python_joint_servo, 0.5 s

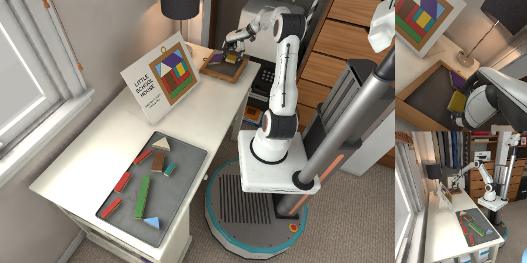R joints 89 33 86 27 61 -107, 195 -640 839, 0 0 -100, 91 -40 0, 34, tips 21 28 177, 22 104 178, 9 64 89, -14 60 79, -31 59 72. Torso joints 404. Base. Camera 388 651 1760, 0 -61 -79, -100 -3 3
arm.servo_j([1.562, 0.583, 1.501, 0.472, 1.071, -1.869])
arm.gripper.move(0.034)
arm.move_thumb(0.021, 0.028, 0.177)
arm.move_index(0.022, 0.104, 0.178)
arm.move_middle(0.009, 0.064, 0.089)
arm.move_ring(-0.014, 0.060, 0.079)
arm.move_little(-0.031, 0.059, 0.072)
torso.move(0.404)
base.move(0.000, 0.000, 0.000)

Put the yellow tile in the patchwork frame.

arm.servo_j([1.566, 0.618, 1.494, 0.494, 1.050, -1.890])
arm.gripper.move(0.019)
arm.move_thumb(0.022, 0.039, 0.175)
arm.move_index(0.023, 0.095, 0.176)
arm.move_ring(-0.014, 0.061, 0.079)
